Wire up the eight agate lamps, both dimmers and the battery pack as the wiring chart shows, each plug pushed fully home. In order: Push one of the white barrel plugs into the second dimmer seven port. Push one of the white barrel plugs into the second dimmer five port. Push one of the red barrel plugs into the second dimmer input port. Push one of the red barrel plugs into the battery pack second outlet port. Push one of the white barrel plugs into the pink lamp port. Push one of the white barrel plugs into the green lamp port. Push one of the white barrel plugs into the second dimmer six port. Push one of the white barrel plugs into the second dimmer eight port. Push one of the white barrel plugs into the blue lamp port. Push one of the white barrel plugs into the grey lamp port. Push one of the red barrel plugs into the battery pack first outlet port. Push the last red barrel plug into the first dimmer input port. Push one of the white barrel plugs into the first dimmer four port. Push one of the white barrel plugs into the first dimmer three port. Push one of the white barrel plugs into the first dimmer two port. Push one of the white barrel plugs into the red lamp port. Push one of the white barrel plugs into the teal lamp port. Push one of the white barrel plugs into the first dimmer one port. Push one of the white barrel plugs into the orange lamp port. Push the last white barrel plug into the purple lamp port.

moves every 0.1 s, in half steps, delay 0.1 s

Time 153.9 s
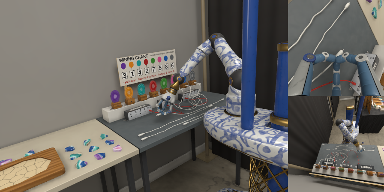C515 R516613554444582487439470574001t500491633i505504630m492507633e613511567

R470488539502560504500t500512491i489493491m515489486
R469494542503560505500t500513491i488492490m516489485
R466498545504560505500t500513490i487492489m517488484
R465504548504560505500t500514489i487492488m518488483
R465510548505562502500i486491487m518487482
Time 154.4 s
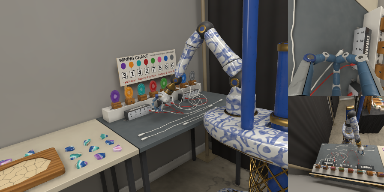C515 R507611565442579518487469594000t500492633i505504630m492507634e588494540

R469516546505562502500
R468524549505562502500t500515488i485490486m519487481
R470536552504560503500i484490486m520486480
R473544551504554503500t500516487i484490485m520486479
R479548544505546502500i483490484m521486478
